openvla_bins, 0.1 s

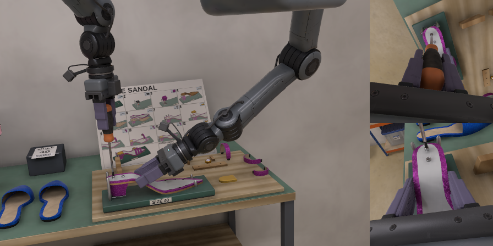R -123 152 1131, -85 53 -1, -17 -24 96, 55. L -207 0 1077, 7 96 26, 34 -26 90, 30. Base. Camera 504, -7 -96 -25

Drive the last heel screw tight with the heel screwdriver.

128 128 128 128 128 128 135 128 128 129 131 168 139 60 128 128 128
